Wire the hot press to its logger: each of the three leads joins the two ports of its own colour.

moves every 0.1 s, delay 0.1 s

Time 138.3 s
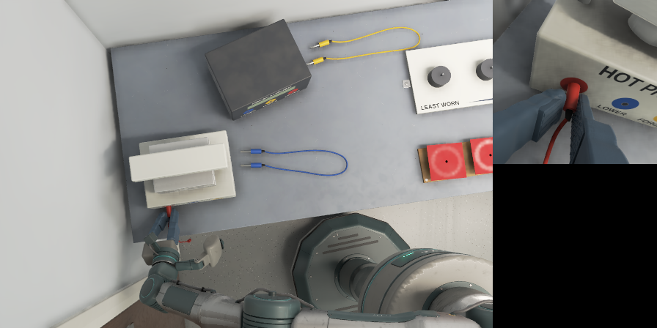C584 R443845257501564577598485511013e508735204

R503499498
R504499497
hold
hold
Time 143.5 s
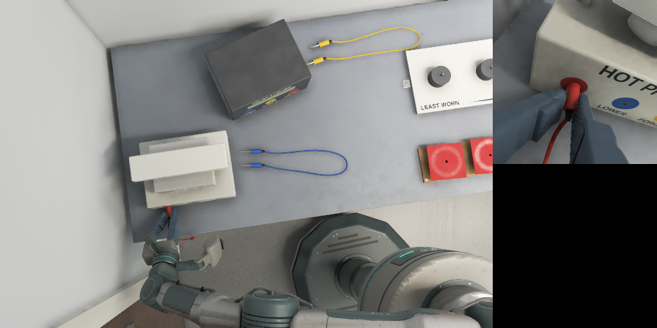C584 R443845257501563577598486510013e508734203

hold
R501498498
R501498499
R501488493
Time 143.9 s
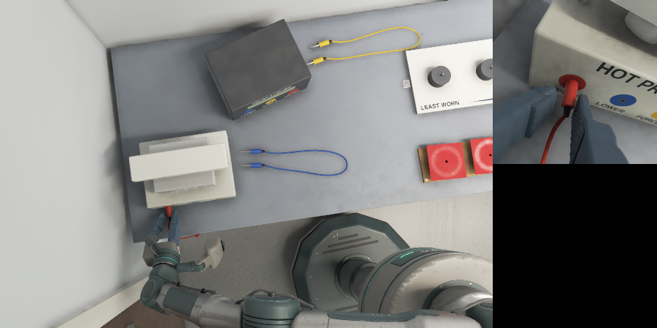C584 R444845257502563577598486510023e508734203

R502475487
R500465482501499500500
R499463483501498499500
R495462490505493495500
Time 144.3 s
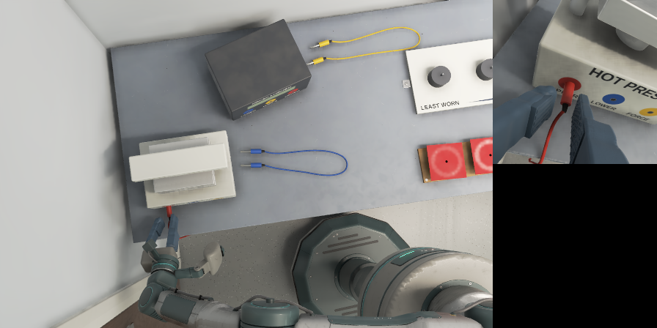C584 R443837252501563578598486510023e507726200

R492461498509488491500
R488458504512484489500
R485453508514482489500
R481449512516479489500
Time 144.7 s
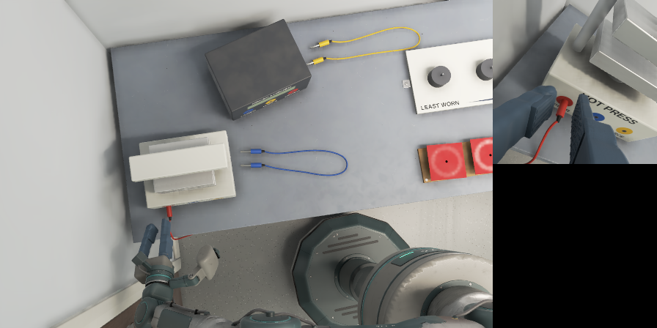C584 R440822251495555583594474523023e507715197

R479447515517477489500
R478446520517476490500
R477448523517476491500
R478450527516475492500
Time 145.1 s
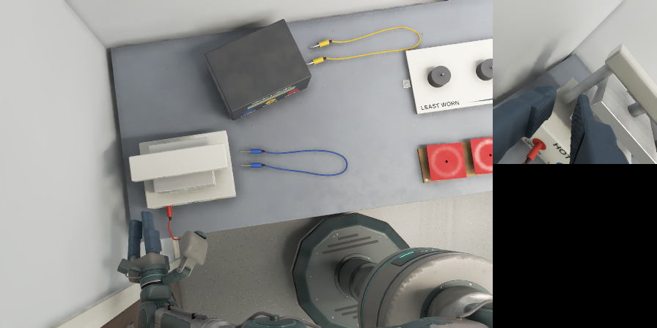C584 R431801257475538589578453542023e509703199

R480453528516474491500
R485457530516473491500
R489462530516473490500
R495467531516474489500
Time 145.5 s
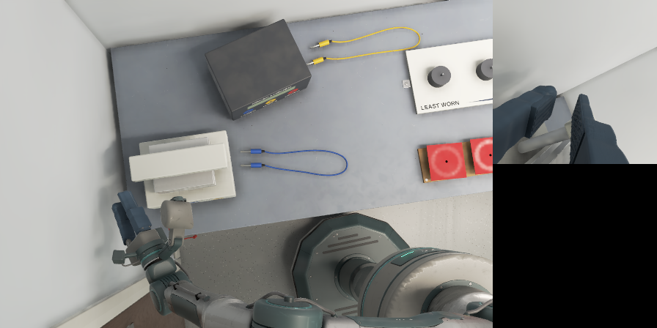C584 R423782269448524582552433553023e513690209

R500472531516474488500
R508478532517475488500
R513483532518475488500
R519488532519476488500
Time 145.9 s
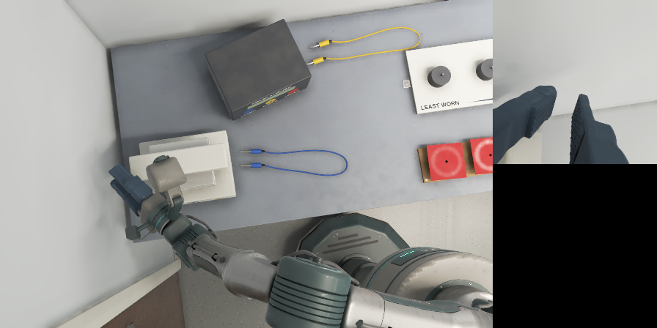C584 R423770284423518561516413547023e523678230

R524492532519477487500
R530497531520478487500
R533501530521479487500
R537508527521479487500
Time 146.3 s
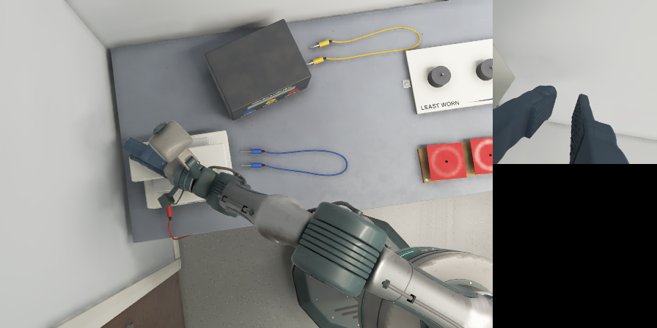C584 R431768296412520542491404526023e531674243

R539513524522479487500
R543519521522480487500
R545524518521480486500
R547530513520481485500
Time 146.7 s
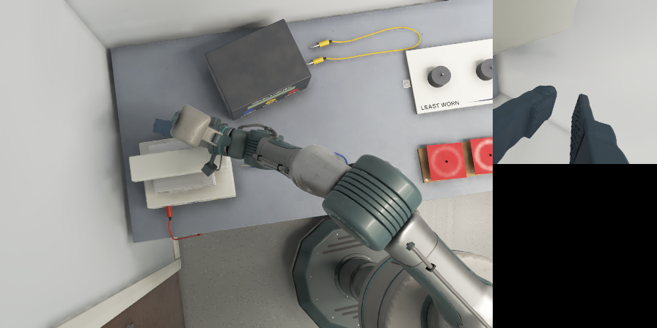C584 R449775308407529522468407485023e545675262

R547533509519482486500
R547537503518483486500
R546538500516483486500
R545539497515483486500
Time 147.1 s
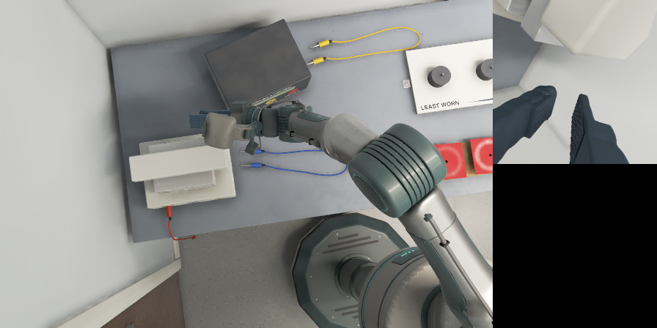C584 R465787311410541510459421456023e552677269

R545541495515483487500
R544541492514483488500
R544541489514483489500
R542541487514481491500
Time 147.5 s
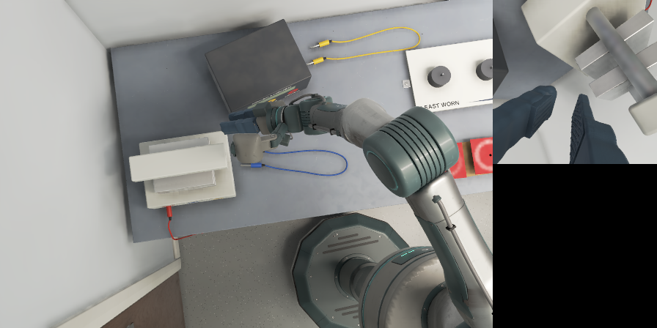C584 R483805310417556500460441430023e558682276

R540541485514480494500
R536540484514479497500
R532538484514479500500
R527533485514481503500
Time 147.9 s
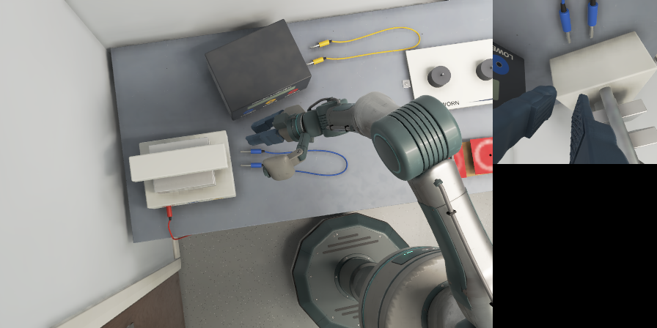C584 R499822304424564491477460411023e563690283

R522527486512484505500
R514516491508490504500
R506506496
hold
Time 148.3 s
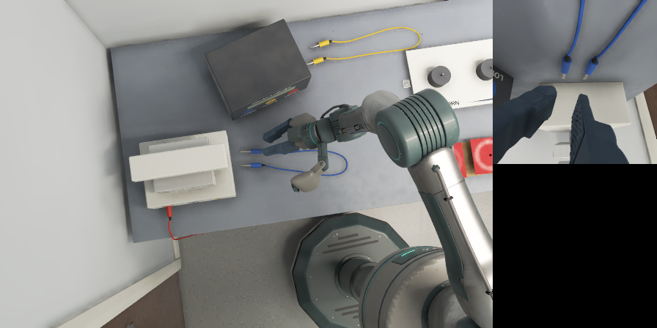C584 R508834299424563484500476403023e567701288

hold
hold
hold
R501499500
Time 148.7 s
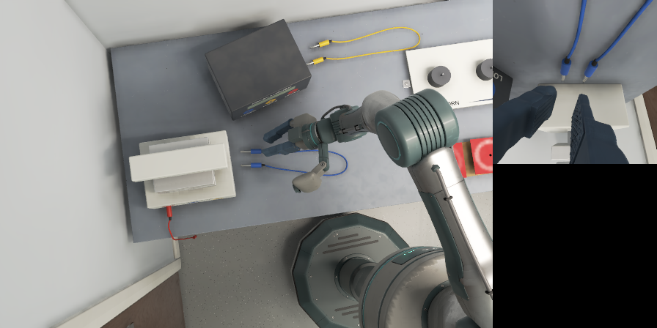C584 R508834299424563484500476403023e567701288

hold
hold
hold
hold
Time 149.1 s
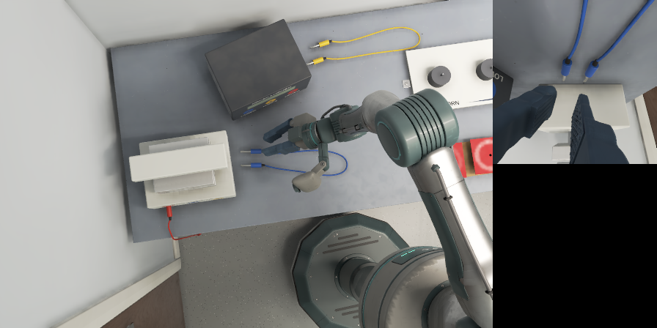C584 R507834300424563484500476403023e567702288

hold
hold
hold
hold
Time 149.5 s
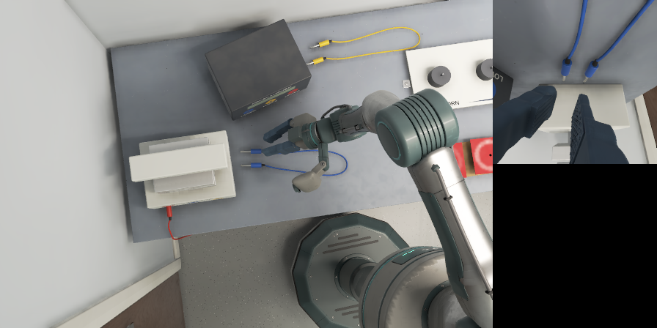C584 R508834300424563484500476403023e567702288

R492509499
R484520499
R480526498
R482524498500500501497
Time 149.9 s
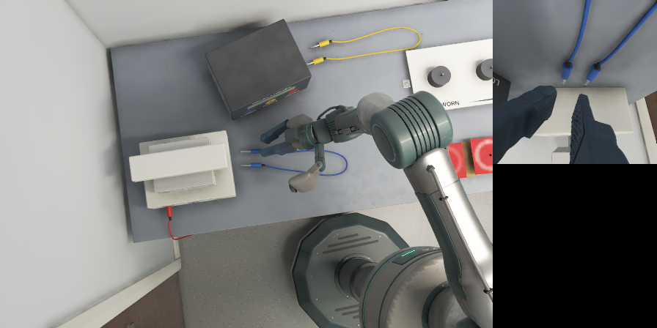C584 R504838300424563484500476403023e565706288

R489520499
R496516499
R500511500
R501508500
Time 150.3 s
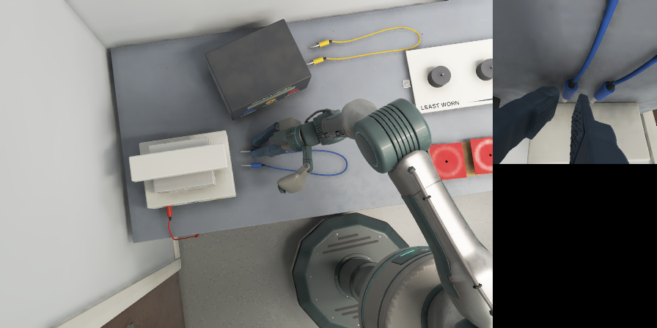C584 R499847300423562484501476403020e561716287

R501504500
R501504499
hold
hold
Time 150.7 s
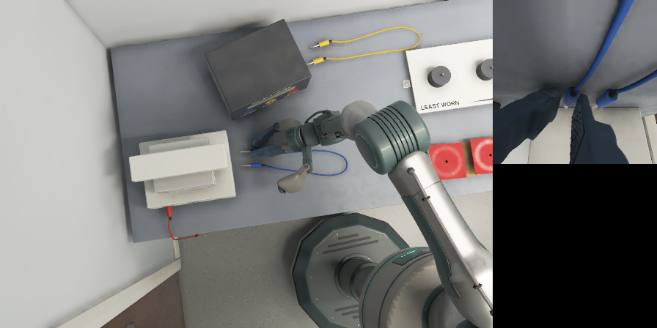C584 R499849300423562485501477403017e561717287

hold
hold
hold
R501503498498500499483
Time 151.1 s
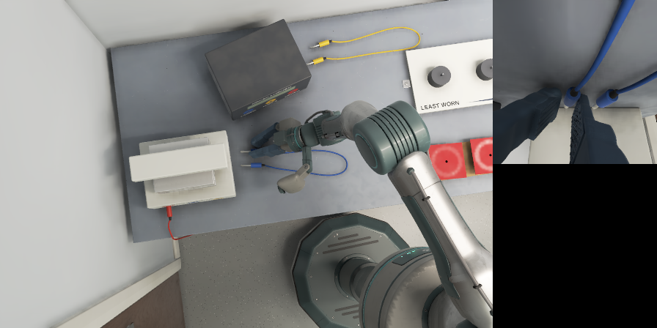C584 R499849300423562485501477403017e561717287

hold
hold
R501503498499500500500
hold
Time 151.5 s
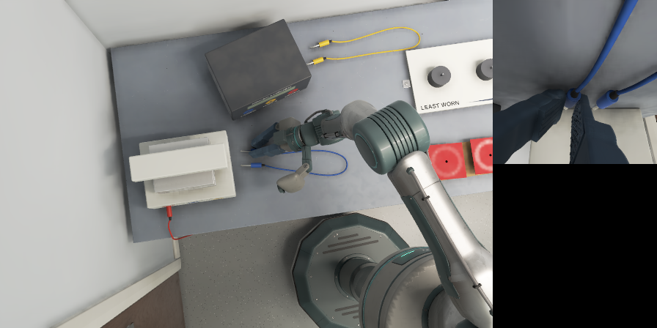C584 R499849300423562484500476403012e561718287

hold
hold
R501502497
hold
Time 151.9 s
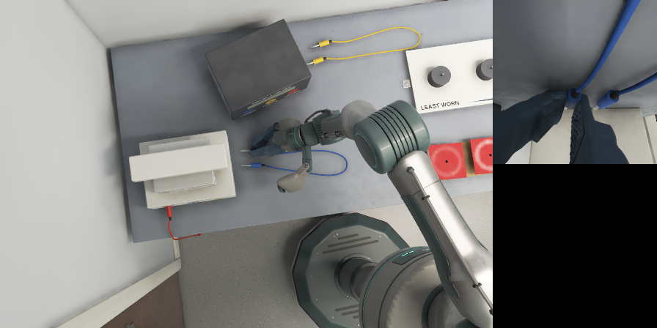C584 R499849300423562484500476403012e561718287

hold
hold
hold
hold
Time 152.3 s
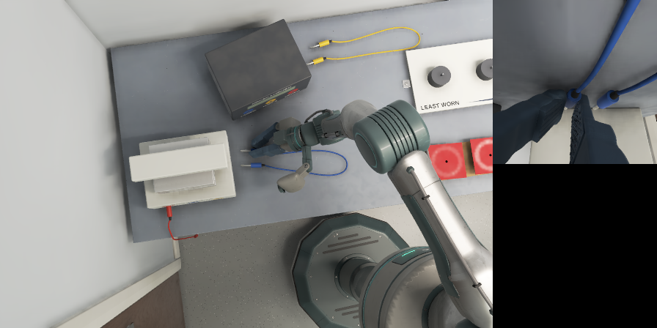C584 R499849300423562484500476403012e561718287

hold
hold
hold
hold
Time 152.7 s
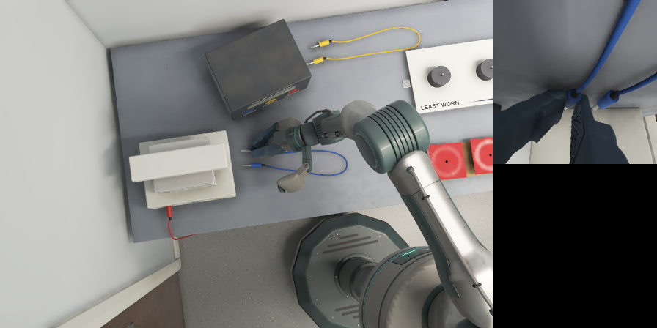C584 R499849300423562484500476403012e561718287

R501487498
R501472499499502500500
R501467503497509501500
R502475504495516502500
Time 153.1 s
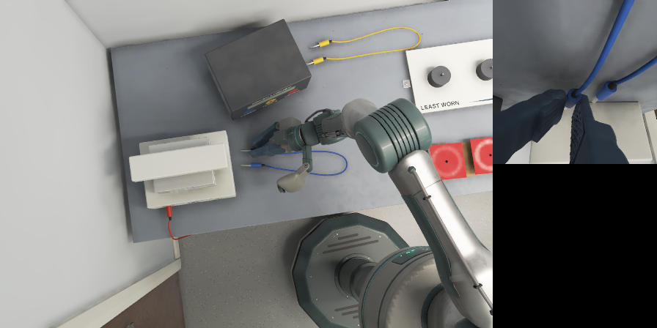C584 R499844300423562485499476403012e561713287

R502480506494521504500
R503481509493524505500
R504481511493528505500
R504481512493530505500
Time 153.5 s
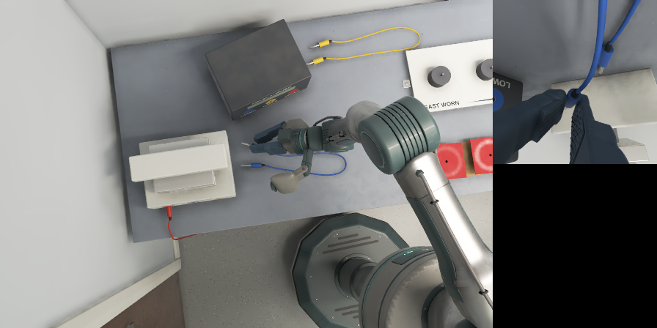C584 R499835304418558505471465411012e560703285

R504481512494531505500
R504481513494530505500
R505483512494529505500
R505485511495527505500
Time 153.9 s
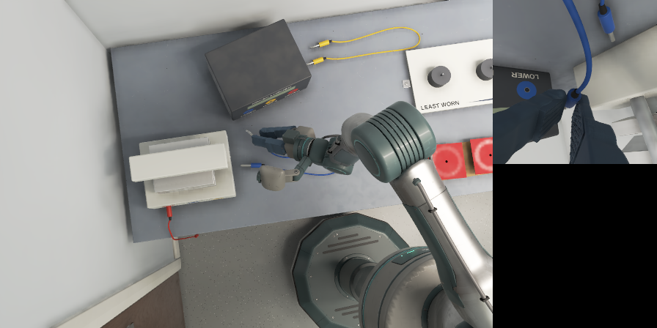C584 R501827309423554533440454434012e554698280

R505489508496524504500
R503492506497520503500
R502496503498513502500
R502498501
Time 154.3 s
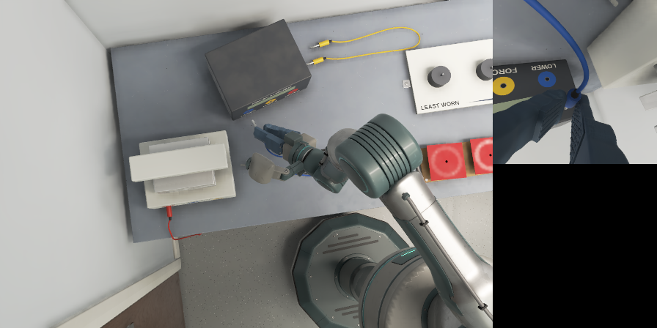C584 R502824312432553551426448457012e549695275

hold
hold
hold
R499509503
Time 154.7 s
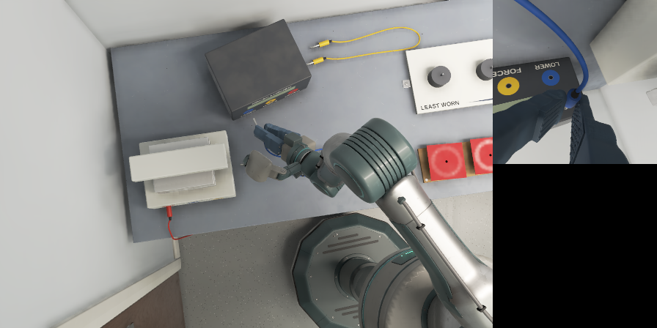C584 R502824312435553554425447461012e547695274

R497520507
R496527510
R496526510500501500500
R497524509
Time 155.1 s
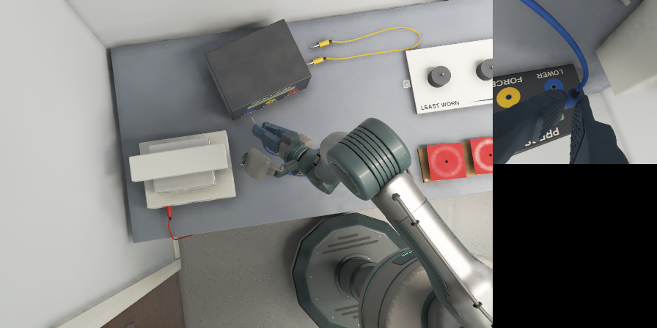C584 R501832316434553554425447461012e547705276

R497521509
R497513509
R497505509
R498500508
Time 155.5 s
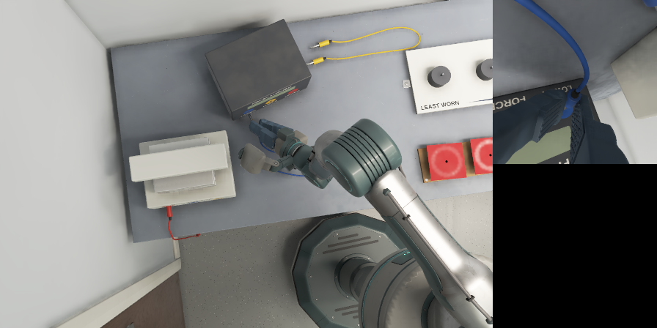C584 R499840320435553555425447461012e547712278

R498499508
hold
hold
R501498499
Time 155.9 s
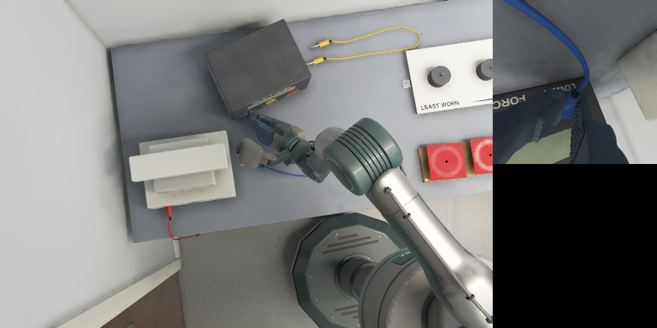C584 R498840323435553555424447461012e547712278

hold
hold
R498498505
R496498511
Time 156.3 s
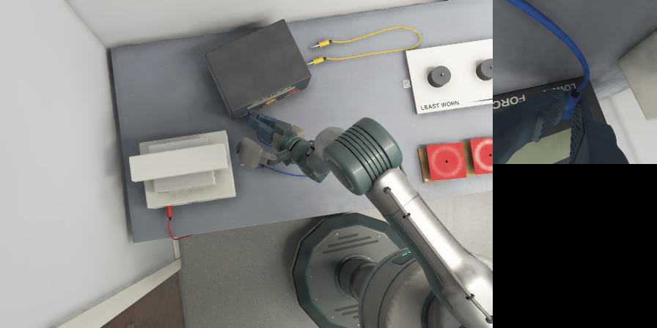C584 R498840323435553555424447461012e547712278

R496498510
hold
hold
hold
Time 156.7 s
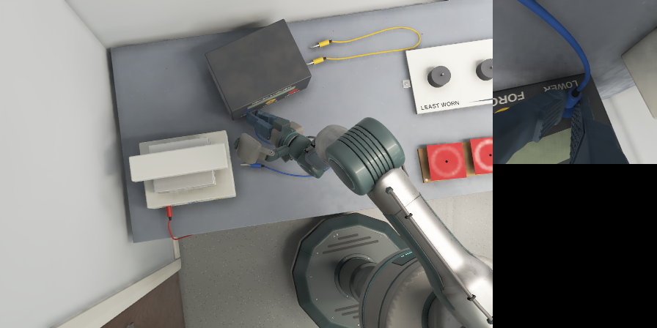C584 R497840325435553554424447461011e548712278

R500499500
R501499499501501501510
R501499499500500501507
R501499499500500500500
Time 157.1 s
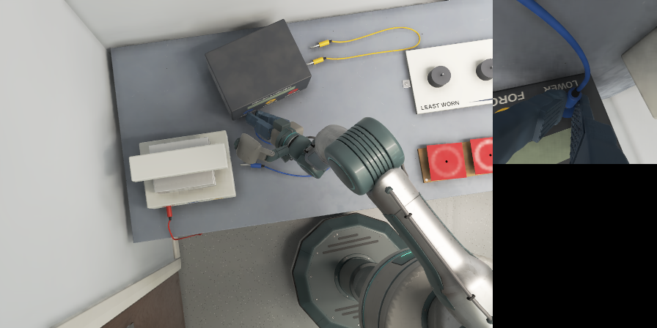C584 R497840325435553555424447462011e548712278

hold
R501499497
R501501494
R501504490499500500500
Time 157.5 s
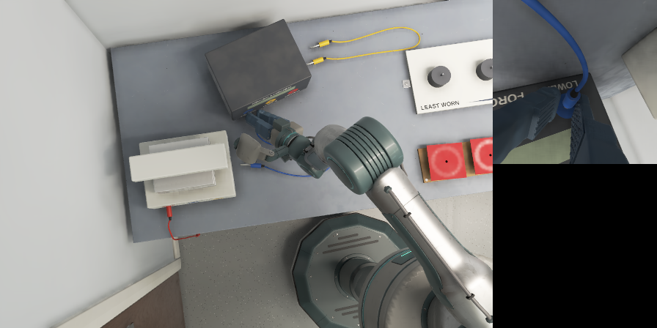C584 R497840325435553554424447462019e547712278

R501506488
R501505488499500500500
R501503492
hold
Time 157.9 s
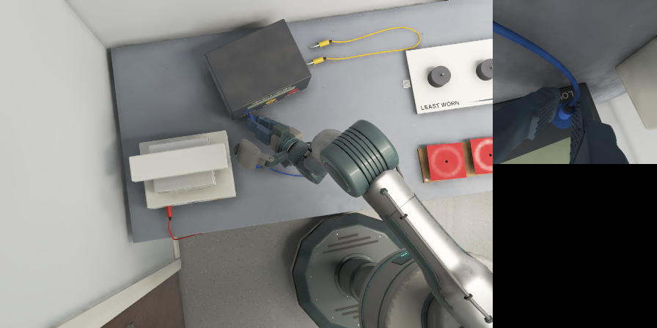C584 R497843321435554554424447462019e546714277

hold
R501498499500500500482
hold
hold
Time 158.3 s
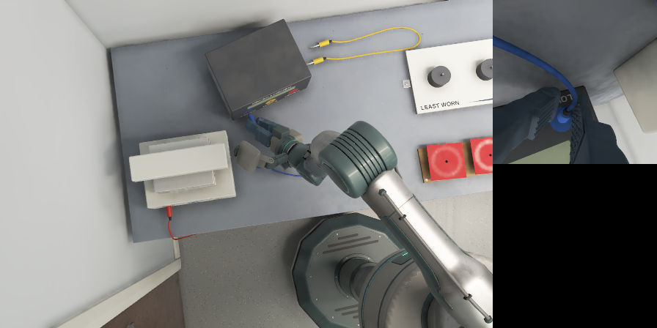C584 R497843320435554554424447462018e545714277

hold
hold
hold
R499498504
R496498510
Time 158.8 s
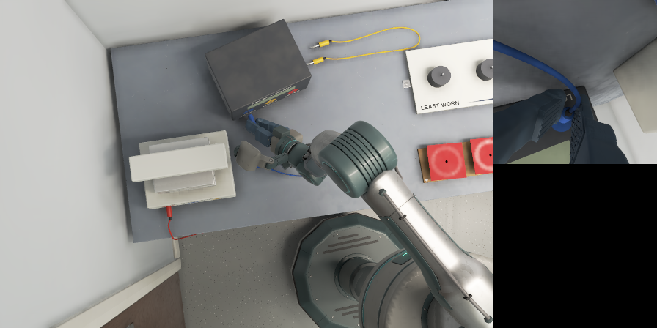C584 R497843320435554554424447462013e545714277

R494498515
R492498518
R494498513
R496497509
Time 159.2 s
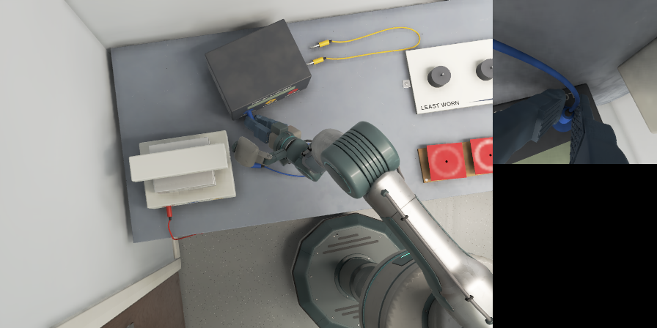C584 R495844323435555553424447463013e546715278

hold
hold
R495497511
R494497513
hold
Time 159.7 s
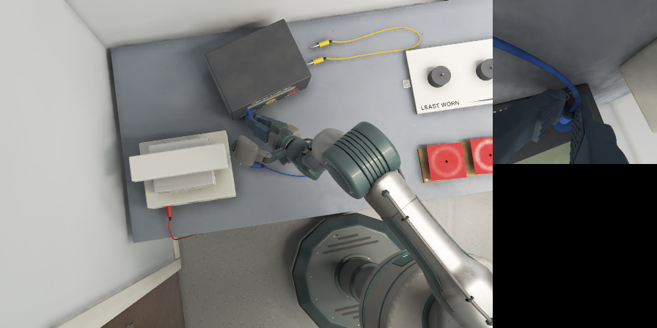C584 R495844323436555553424447463013e546715278

hold
hold
R495497512
R494497514
hold
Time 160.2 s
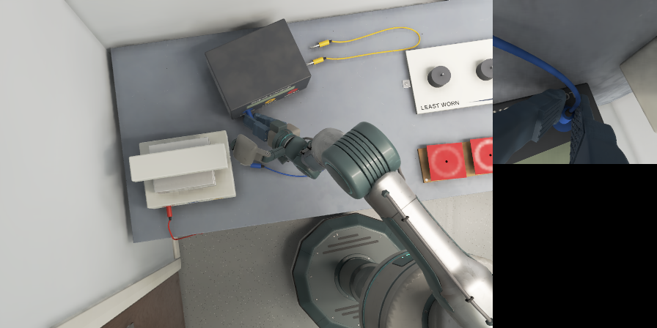C584 R495843324436555553424447463013e546715278

hold
hold
hold
R500497504
R502497498
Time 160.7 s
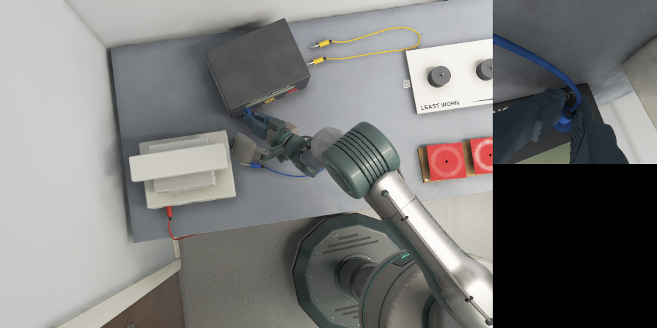C584 R494844325436555553424447463013e546715278

R503497497
hold
R503497497
hold
R503497497500500500510
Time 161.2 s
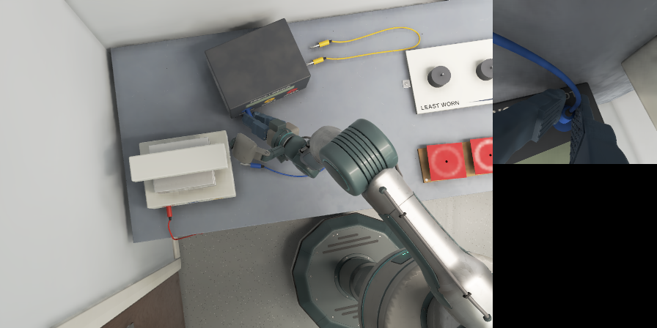C584 R494843325435554554424447463013e546715278

hold
hold
hold
R502498499
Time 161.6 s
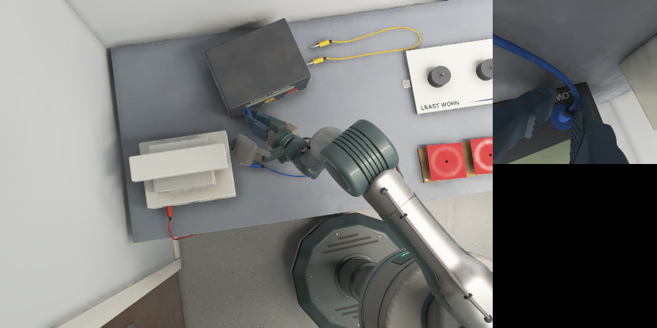C584 R495843324435554553424447463023e546714278

R508490496
R515479492
R520472489
R521474487501498499500
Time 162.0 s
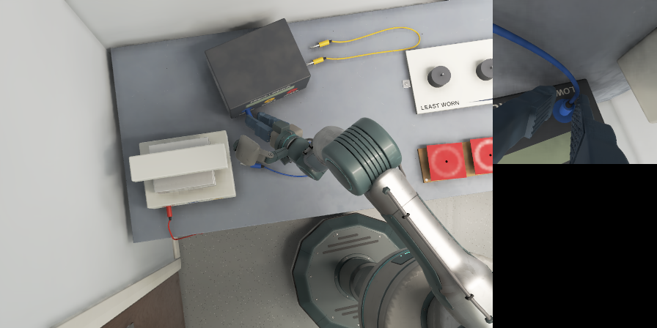C584 R497840323435554554424447463023e547710278

R516481485502492498500
R510488483504485497500
R507494479505480497500
R505498474505477496500
